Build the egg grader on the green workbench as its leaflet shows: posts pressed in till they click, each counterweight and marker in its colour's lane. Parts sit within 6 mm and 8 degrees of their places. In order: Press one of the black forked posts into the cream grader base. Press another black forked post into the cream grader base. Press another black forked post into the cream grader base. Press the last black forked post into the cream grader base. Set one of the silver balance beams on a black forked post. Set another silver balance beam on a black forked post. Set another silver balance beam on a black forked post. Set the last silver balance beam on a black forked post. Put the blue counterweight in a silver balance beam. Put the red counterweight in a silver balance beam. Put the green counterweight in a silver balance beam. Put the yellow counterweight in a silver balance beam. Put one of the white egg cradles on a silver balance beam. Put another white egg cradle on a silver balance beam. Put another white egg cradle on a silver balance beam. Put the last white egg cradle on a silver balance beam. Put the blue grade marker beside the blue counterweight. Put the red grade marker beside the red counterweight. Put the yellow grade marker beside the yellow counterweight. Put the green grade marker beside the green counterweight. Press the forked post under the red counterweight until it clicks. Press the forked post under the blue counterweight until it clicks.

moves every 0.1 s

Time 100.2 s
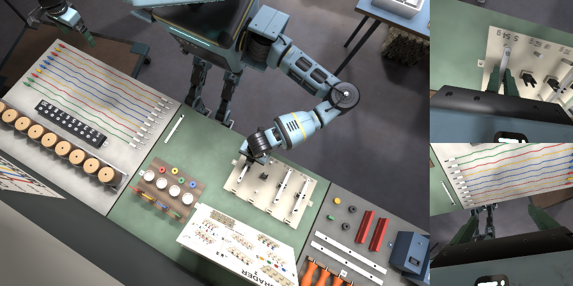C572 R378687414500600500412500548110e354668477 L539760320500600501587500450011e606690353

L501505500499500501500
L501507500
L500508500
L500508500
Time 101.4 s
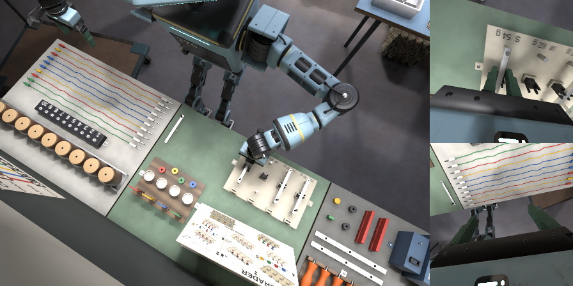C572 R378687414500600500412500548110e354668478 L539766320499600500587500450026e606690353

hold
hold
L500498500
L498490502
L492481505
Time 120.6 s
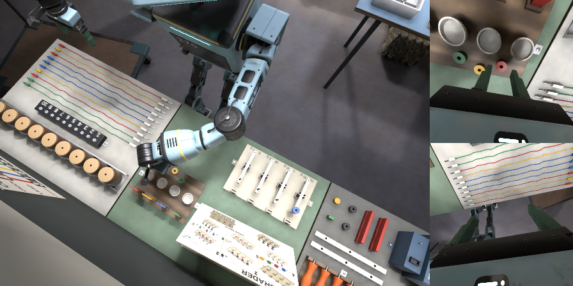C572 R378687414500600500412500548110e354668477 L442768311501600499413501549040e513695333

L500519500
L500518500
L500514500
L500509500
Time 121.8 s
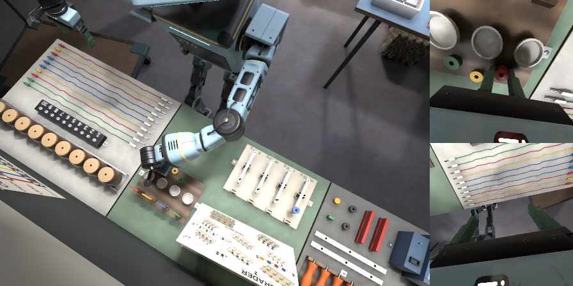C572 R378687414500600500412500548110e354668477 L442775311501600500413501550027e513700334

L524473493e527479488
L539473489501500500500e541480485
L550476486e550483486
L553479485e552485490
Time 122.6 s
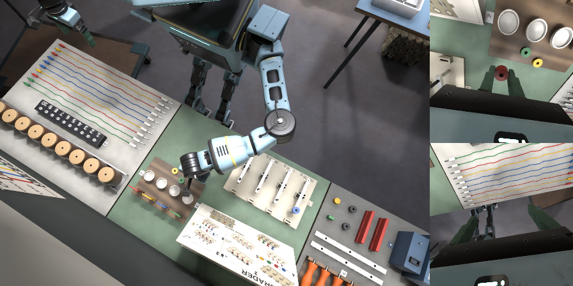C572 R378687414501600500412501548110e354668477 L482757300501600500413500549027e552687327

L556488484e547494508
L557489484e545497510
L557490484e542498512
L557491484e539497514
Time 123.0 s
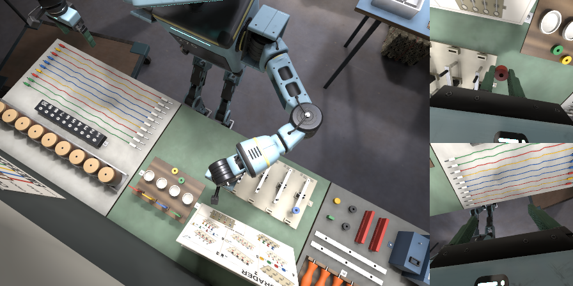C572 R378687414500600500412501548110e354668477 L509751292501600500413500550027e572685331

L558491483
L556492484
L556492484
L557493484
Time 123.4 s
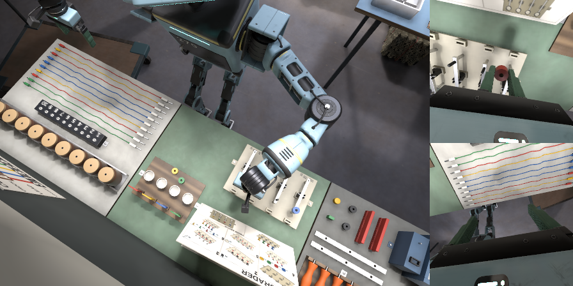C572 R378687414500600500412501548110e354668478 L534748285500600501413500550027e587685338

L558495484
L557498484e520500514
L551503486e516500512
L543507488e510502507
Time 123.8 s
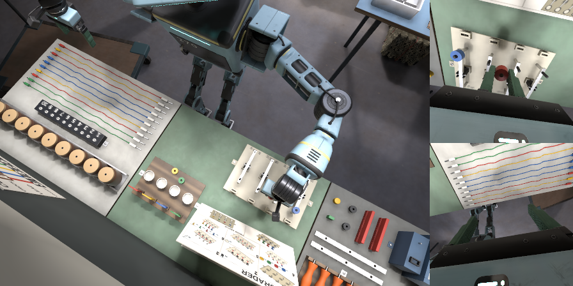C572 R378687414500600500412500548110e354668478 L555748280500600501413500550027e596686344

L528513492
L514515496
L505511499
hold
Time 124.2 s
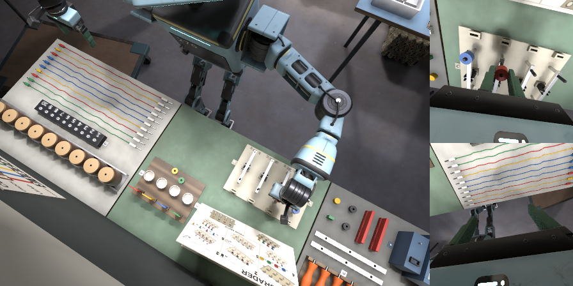C572 R378687414500600500412500548110e354668477 L563753277500600501413500549027e598688345

L499500500
hold
hold
hold
L500504500
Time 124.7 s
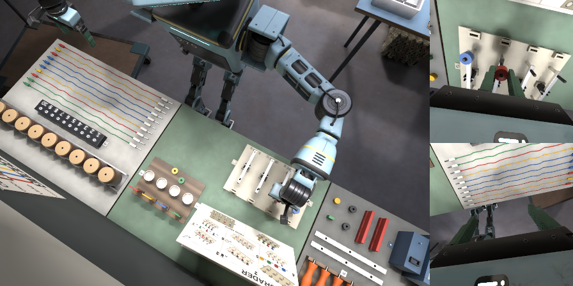C572 R378687414500600500412500548110e354668477 L563753277501600501413500549027e598688345

L501508501
L501512501
L500514500
L500515500
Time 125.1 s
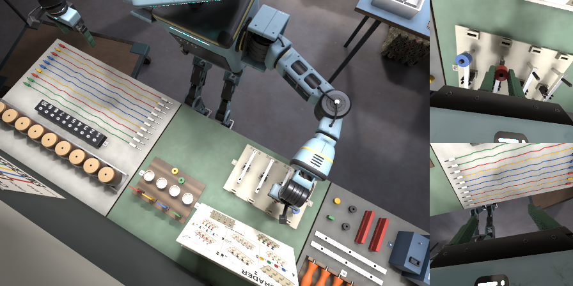C572 R378687414500600500412500548110e354668477 L563758277501600501413500549027e597689345

L500516500
L500512500
L499507500
hold
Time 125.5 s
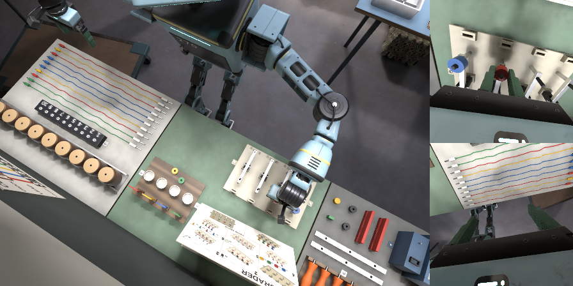C572 R378687414500600500412500548110e354668477 L563763277500600501413500549027e597691344

L500500500
hold
hold
L501500500500500499513
hold
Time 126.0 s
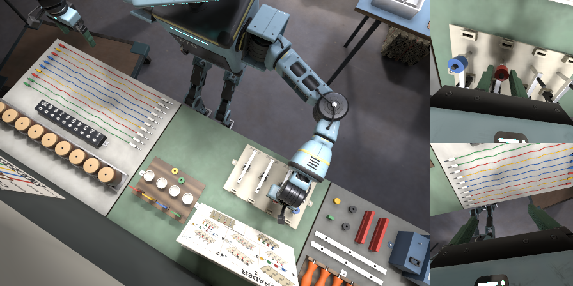C572 R378687414500600500412500548110e354668477 L563763277501600501413501549040e596691344

hold
hold
L499493500
L498480500
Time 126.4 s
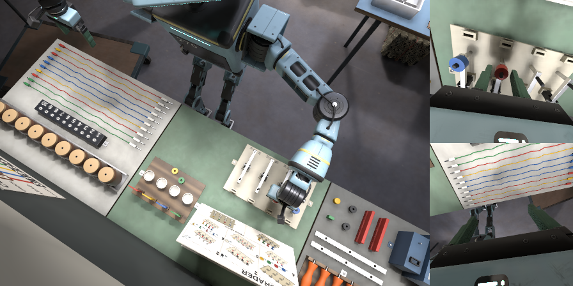C572 R378687414500600500412500548110e354668477 L563761277501600501413501550040e597690344

L489471502
L474469506
L458475509e489489492
L447486511500500500500e483491488
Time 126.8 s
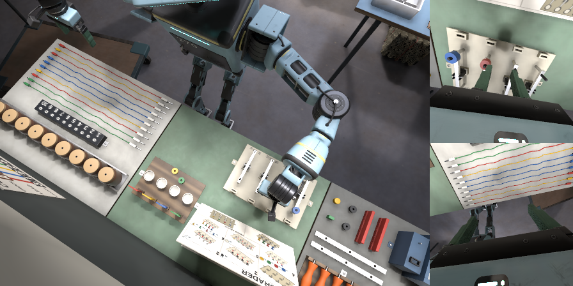C572 R378687414500600500412500548110e354668477 L550749280501600500413501550040e595687343

L441495513e477493485
L439502514
L438503514500500501500
L439507514
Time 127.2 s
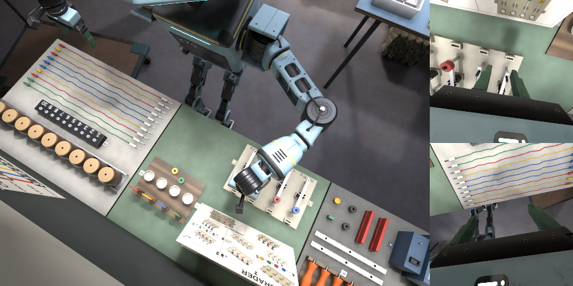C572 R378687414500600500412500548110e354668478 L523750286501600500413501549040e583685336

L439505513e464499484
L439505514e460497485
L439504514e456500486
L439505513e452501488
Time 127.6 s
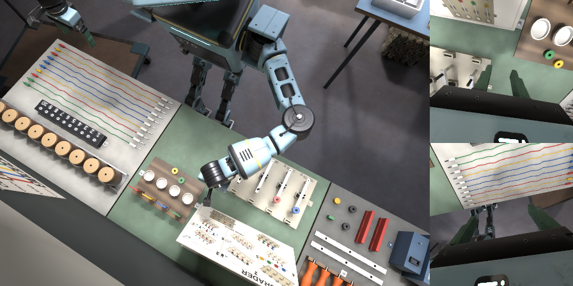C572 R378687414500600500412500548110e354668477 L500752292501600500413501549040e566685329

L440508513e451505491
L440509513e449506494
L444515513e451508498
L450520511e454511501
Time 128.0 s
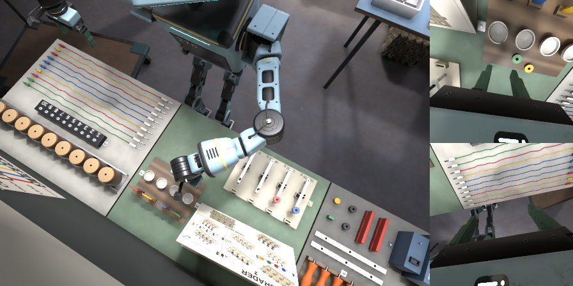C572 R378687414500600500412500548110e354668477 L472757298502600500413501549040e544687327

L462525509e465514503
L478526505e479514503
L491518501
L498508500
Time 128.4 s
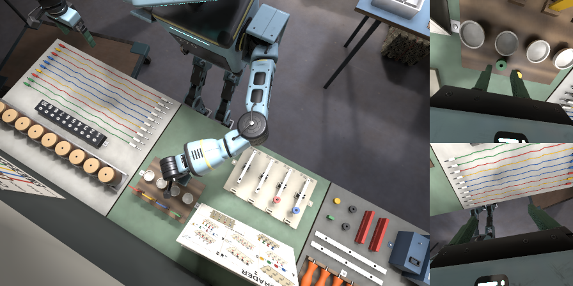C572 R378687414500600500412500548110e354668477 L463767300501600500413501549040e532693328

hold
hold
hold
L500508500
L501515500
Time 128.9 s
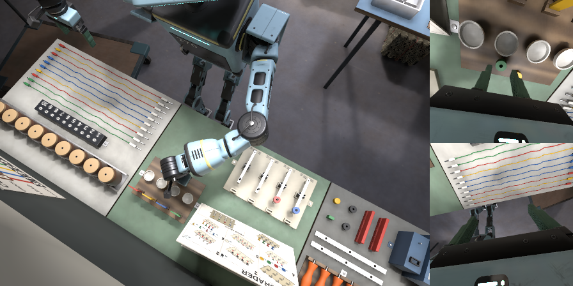C572 R378687414500600500412500548110e354668477 L463768300501600500413501549040e532694328

L501519500
L500517499
L500514500
L500509500
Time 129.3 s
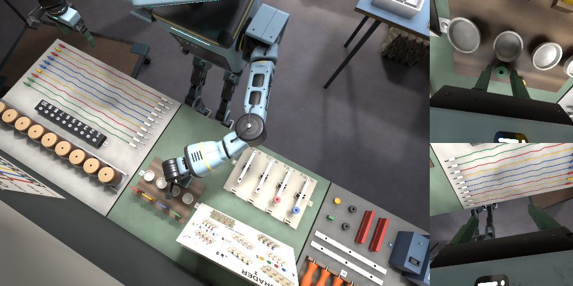C572 R378687414500600500412500548110e354668477 L464775300501600500413501550040e531698328

L500505500
L500503500500500500460
hold
hold
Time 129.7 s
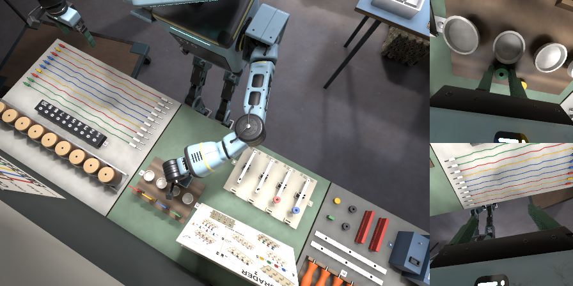C572 R378687414500600500412500548110e354668477 L464777300501600500413501549027e531699328

hold
L501498500
L504491499
L510483498
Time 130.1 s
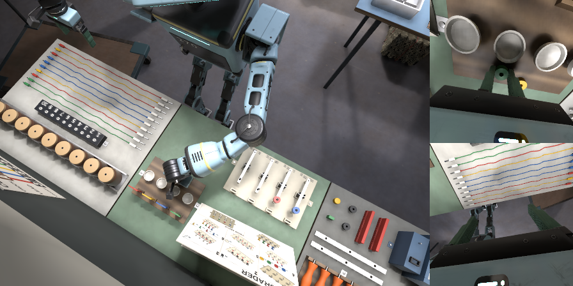C572 R378687414500600500412500548110e354668477 L464776300501600500413501550027e532698328

L525479496e528484496
L540478495e541482496
L549479493e547485498
L552482492e549488502
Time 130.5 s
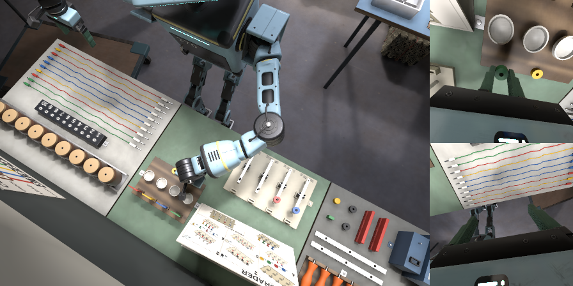C572 R378687414500600500412501548110e354668477 L480766297501600500413501549027e548691327

L554484492e548490505
L554484492e547492508
L555485493e546492511
L555485493
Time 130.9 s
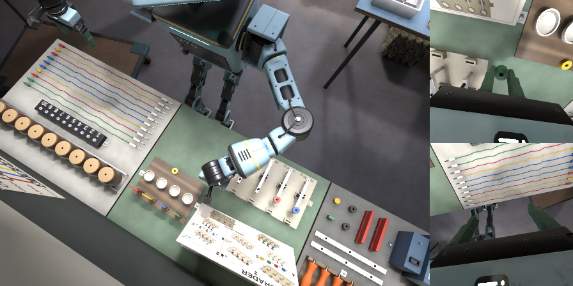C572 R378687414500600500412501548110e354668477 L503759294501600500413501550026e569687330

L555486492
L554487492
L554487492
L552488492
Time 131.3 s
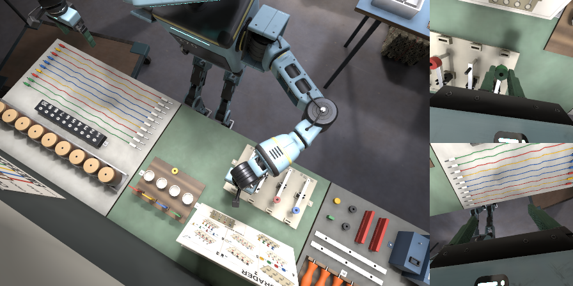C572 R378687414500600500412501548110e354668477 L527753291501600500413501550026e587687338

L547492494
L538496495e520498514
L525502496
L513507498
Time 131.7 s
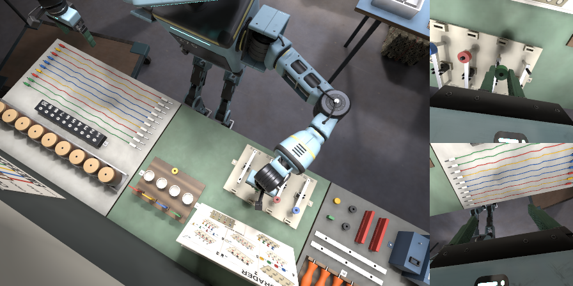C572 R379687414500600500412500548110e354668477 L543751288500600500413500550027e596686344

L506507499
hold
hold
hold
L500504501500500501500
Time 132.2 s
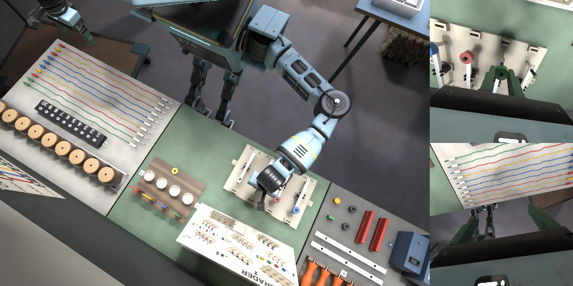C572 R378687414500600500412500548110e354668477 L545753288501600500413501549027e596687344

L500508501
L500512500
L500514500
L500516500
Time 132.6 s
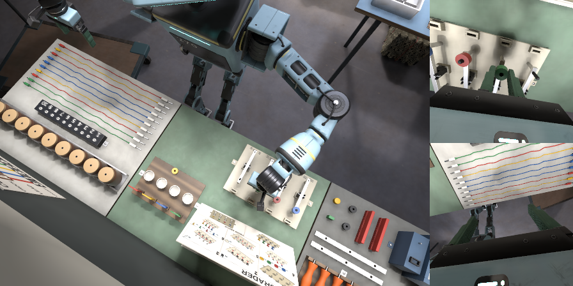C572 R378687414500600500412500548110e354668477 L545757288500600501413500549027e596688344

L500515500
L500512500
L500507500
hold
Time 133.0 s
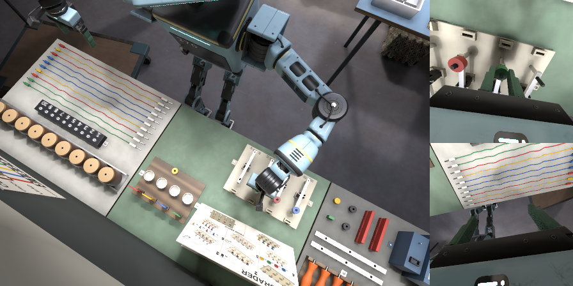C572 R378687414500600500412500548110e354668477 L545763288500600501413500549027e595690343

hold
hold
L500500500500500500514
hold
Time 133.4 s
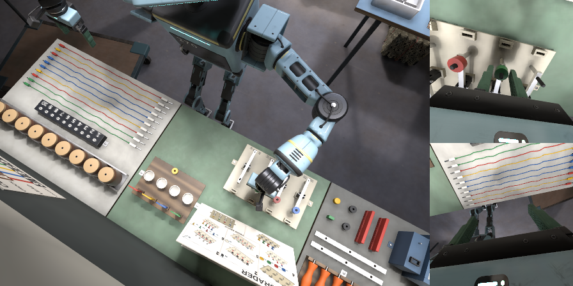C572 R378687414500600500412500548110e354668477 L545763288500600501413500549040e595690344

hold
hold
L500494500
L499482500
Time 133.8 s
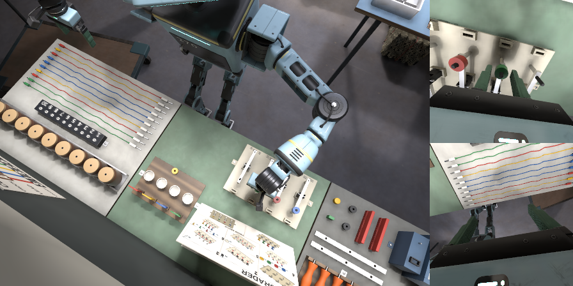C572 R378687414500600500412500548110e354668477 L545761288500600500413500549040e596690344

L492473502
L481469505
L468473508e487488491
L455480510e479488486
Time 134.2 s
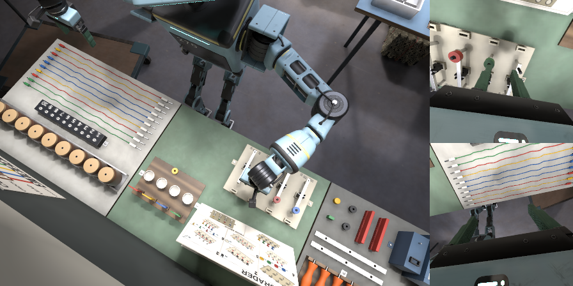C572 R378687414500600500412500548110e354668477 L535749291500600500413500549040e593686342

L447488512e471492482
L444494514e468495482
L442497515e464495482
L442502515e461497483
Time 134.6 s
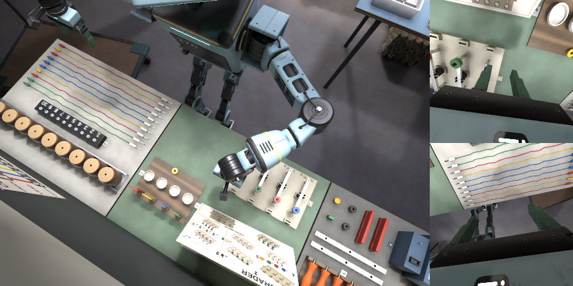C572 R378687414500600500412500548110e354668477 L514747296501600500413500549040e580683334

L442504514e457499484
L443506513e455500486
L443508514e454501489
L444509514e453502492
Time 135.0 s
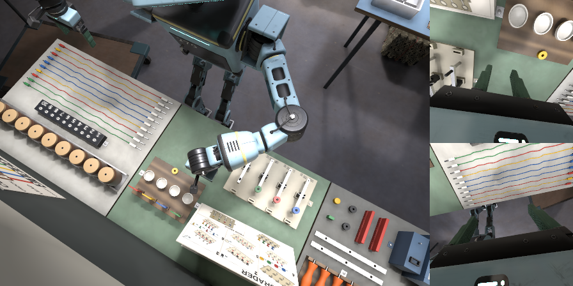C572 R378687414500600500412500548110e354668477 L486750303501600500413501549040e560683328

L444511514
L445517514
L449520512
L456525511
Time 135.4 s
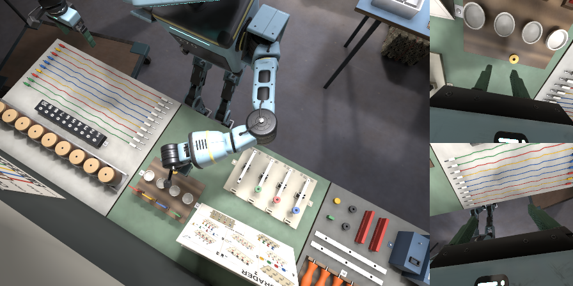C572 R378687414500600500412500548110e354668477 L465756308501600500413501549040e538687327

L469527508499500500500
L483525504e481511504
L494517501e491506502
L499507500
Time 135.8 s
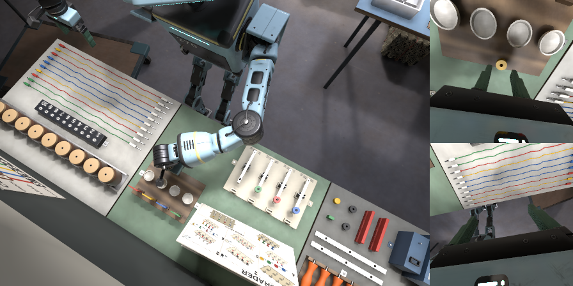C572 R378687414500600500412500548110e354668477 L456766310501600500413501549040e528692328

hold
L500500500
hold
L500504500
L500512499
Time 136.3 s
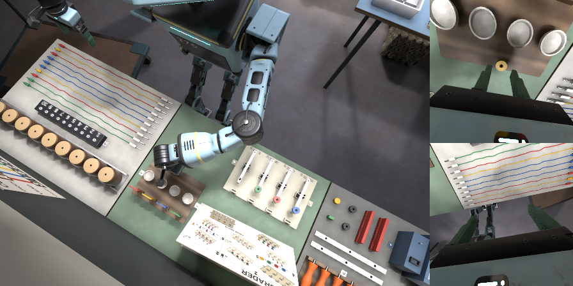C572 R378687414500600500412500548110e354668478 L456767310501600500413501549040e528693329

L500517500
L500518500
L500516500
L500512500
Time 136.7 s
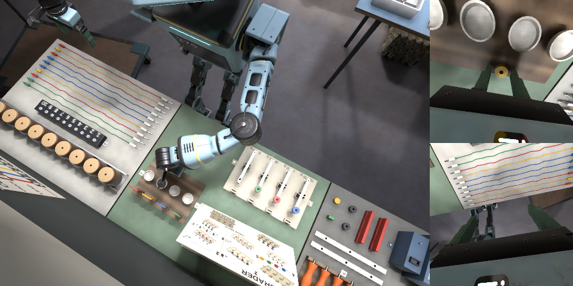C572 R378687414500600500412500548110e354668478 L456774310501600500413501549040e527697329

L500507500
L500503500
L500502500500500500460
L500501500
